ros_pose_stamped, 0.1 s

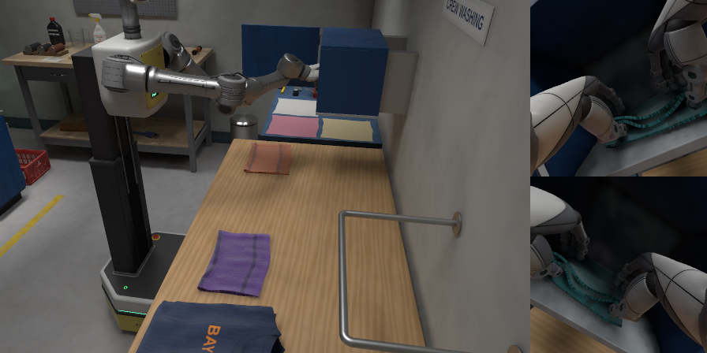R 829 199 1158, 44 14 -89, 89 6 45, 37, tips 14 23 134, 25 75 135, 6 77 137, -11 73 131. L 832 315 1164, 73 -9 -68, -68 -6 -73, 25, tips 15 -30 134, 25 -71 135, 7 -71 135, -11 -71 132. Base. Camera 802 -1524 1749, -13 85 -51, 99 15 1
right_pose: {position: {x: 0.8288, y: 0.1989, z: 1.1583}, orientation: {x: 0.655, y: 0.717, z: 0.207, w: 0.118}}
right_gripper: {position: 0.0366}
right_thumb: {thumb_x: 0.0141, thumb_y: 0.0233, thumb_z: 0.1343}
right_index: {index_x: 0.0246, index_y: 0.0755, index_z: 0.1347}
right_middle: {middle_x: 0.0062, middle_y: 0.0766, middle_z: 0.1370}
right_ring: {ring_x: -0.0114, ring_y: 0.0728, ring_z: 0.1313}
left_pose: {position: {x: 0.8325, y: 0.3153, z: 1.1639}, orientation: {x: -0.654, y: 0.642, z: -0.318, w: 0.243}}
left_gripper: {position: 0.0253}
left_thumb: {thumb_x: 0.0151, thumb_y: -0.0298, thumb_z: 0.1342}
left_index: {index_x: 0.0254, index_y: -0.0714, index_z: 0.1354}
left_middle: {middle_x: 0.0068, middle_y: -0.0711, middle_z: 0.1350}
left_ring: {ring_x: -0.0111, ring_y: -0.0709, ring_z: 0.1320}
base: {forward: 0.0000, left: 0.0000, turn_left: 0.000}

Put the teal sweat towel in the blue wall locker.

right_pose: {position: {x: 0.8237, y: 0.1985, z: 1.1629}, orientation: {x: 0.655, y: 0.717, z: 0.207, w: 0.118}}
right_gripper: {position: 0.0331}
right_thumb: {thumb_x: 0.0141, thumb_y: 0.0253, thumb_z: 0.1343}
right_index: {index_x: 0.0245, index_y: 0.0742, index_z: 0.1351}
right_middle: {middle_x: 0.0063, middle_y: 0.0740, middle_z: 0.1356}
right_ring: {ring_x: -0.0114, ring_y: 0.0742, ring_z: 0.1315}
left_pose: {position: {x: 0.8280, y: 0.3151, z: 1.1674}, orientation: {x: -0.654, y: 0.642, z: -0.318, w: 0.243}}
left_gripper: {position: 0.0319}
left_thumb: {thumb_x: 0.0151, thumb_y: -0.0268, thumb_z: 0.1342}
left_index: {index_x: 0.0244, index_y: -0.0744, index_z: 0.1354}
left_middle: {middle_x: 0.0069, middle_y: -0.0750, middle_z: 0.1345}
left_ring: {ring_x: -0.0111, ring_y: -0.0738, ring_z: 0.1318}
base: {forward: -0.0001, left: 0.0000, turn_left: 0.000}
